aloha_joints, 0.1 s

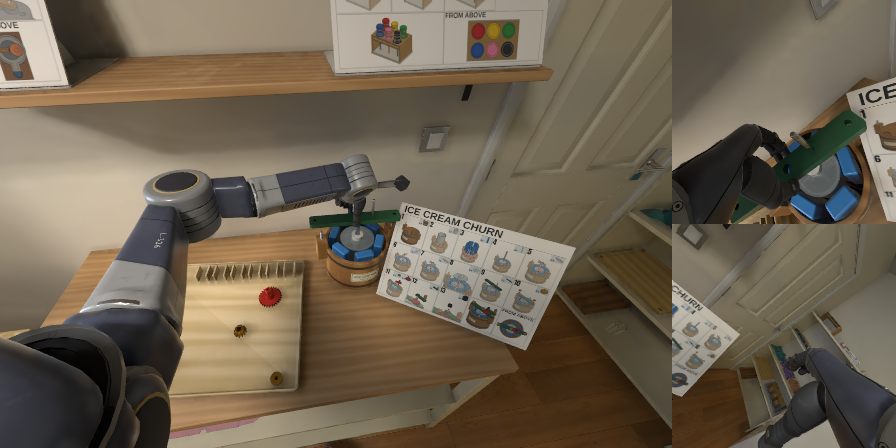R joints 105 84 -58 139 58 -85 43, 357 -402 1279, 26 -33 -91, 89 -29 36, 96, tips 15 -12 123, 21 106 124, 4 106 125, -13 107 122, -28 104 102. L joints 21 85 -93 68 52 -72 73, 655 125 1096, -1 0 -100, -95 -32 1, 30, tips 17 -25 125, 23 -70 125, 7 -69 125, -10 -43 56, -22 -42 51. Torso joints 732. Base. Camera 113 22 1597, 69 20 -69, 28 -96 0
[0.367, 1.491, -1.632, 1.183, 0.909, -1.251, 1.278, 0.31, 0.017, -0.025, 0.125, 0.023, -0.070, 0.125, 0.007, -0.069, 0.125, -0.010, -0.043, 0.056, -0.022, -0.042, 0.051, 1.839, 1.461, -1.017, 2.428, 1.011, -1.485, 0.743, 1.00, 0.015, -0.012, 0.123, 0.021, 0.106, 0.124, 0.004, 0.106, 0.125, -0.013, 0.107, 0.122, -0.028, 0.104, 0.102, 0.732, 0.000, 0.000, 0.000]

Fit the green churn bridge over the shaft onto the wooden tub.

[0.246, 1.496, -1.617, 0.977, 0.912, -1.293, 1.328, 0.16, 0.021, -0.059, 0.111, 0.022, -0.053, 0.120, 0.006, -0.053, 0.118, -0.010, -0.043, 0.056, -0.022, -0.042, 0.051, 1.841, 1.462, -1.013, 2.427, 1.015, -1.485, 0.741, 1.00, 0.015, -0.012, 0.123, 0.021, 0.106, 0.124, 0.004, 0.106, 0.125, -0.013, 0.107, 0.122, -0.028, 0.104, 0.102, 0.732, 0.000, 0.000, 0.000]
